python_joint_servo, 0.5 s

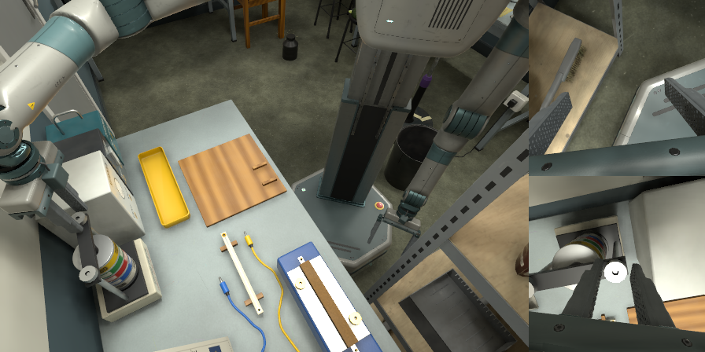R joints 73 59 -72 63 -100 89 -110, 649 -616 1110, 0 -1 -100, -92 -38 0, 38. L joints -8 1 -13 28 -1 9 1, 239 188 459, 46 -12 -88, -22 -97 1, 128. Torso joints 929. Base. Camera 827 -157 1667, -55 -16 -82, -26 97 -2
right.servo_j([1.273, 1.037, -1.256, 1.101, -1.743, 1.548, -1.921])
right.gripper.move(0.038)
left.servo_j([-0.145, 0.022, -0.225, 0.486, -0.019, 0.157, 0.019])
left.gripper.move(0.128)
torso.move(0.929)
base.move(0.000, 0.000, 0.000)

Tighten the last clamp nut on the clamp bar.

right.servo_j([1.284, 1.041, -1.278, 1.100, -1.723, 1.533, -2.838])
